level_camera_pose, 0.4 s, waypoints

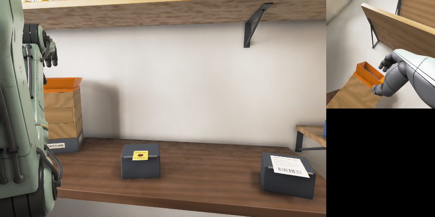R -415 4 751, -20 71 68, -26 -71 66, 60, tips 20 16 148, 27 96 150, 5 95 150, -16 96 146. Base. Camera 332, 0 18 98, 100 0 0
R396501438480571568474429566060t500500500i500500500m500500500r500500500 B500500500

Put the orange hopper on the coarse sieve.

done
